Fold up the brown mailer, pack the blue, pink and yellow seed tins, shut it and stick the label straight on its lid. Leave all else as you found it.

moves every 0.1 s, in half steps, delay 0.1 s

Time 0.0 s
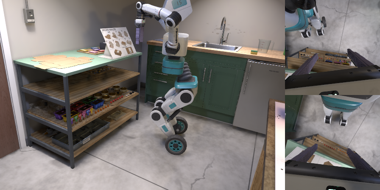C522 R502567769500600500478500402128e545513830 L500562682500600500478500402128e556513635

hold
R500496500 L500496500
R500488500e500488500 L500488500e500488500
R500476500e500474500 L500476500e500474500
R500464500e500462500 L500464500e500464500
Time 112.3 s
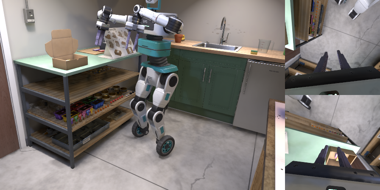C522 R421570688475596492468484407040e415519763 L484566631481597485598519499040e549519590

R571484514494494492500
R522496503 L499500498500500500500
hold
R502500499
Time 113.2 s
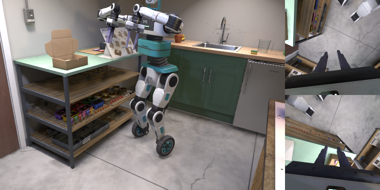C522 R438566691480597485472480406040e415518764 L483566631481597485598520503040e549517591

hold
hold
B502500501
B510500505
B523500513
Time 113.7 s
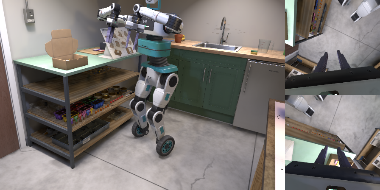C522 R438566690480597485473480406040e415518764 L483566631481597485598520504040e549517590

B536501521
B547501527
L500502497 B555502531
B560502534
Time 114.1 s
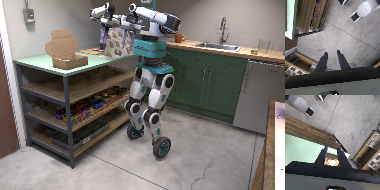C522 R427566673481597484479480404040e401518748 L477566617482597483597520510040e546517582

B561502534
B558501533
B551501530
B542501524
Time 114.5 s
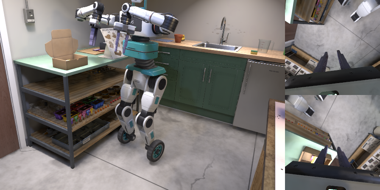C522 R413566644483597482489480403040e380518716 L468566594484597482596520520040e540517567

B531501517
L500498503 B517501510
B505500502
B499500492
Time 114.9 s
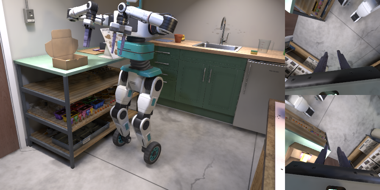C522 R407566631484597482493481402040e369518698 L464566583485597482595520524040e538517558

B499500481
B501500471
R497502500 B503500462
B504500453
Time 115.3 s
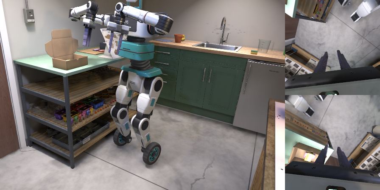C522 R405566638483597483487480403040e370518705 L458566586483597482596520518040e531517556

R500500503 L498500501 B504500445
B504500437
B504500431
B504499427
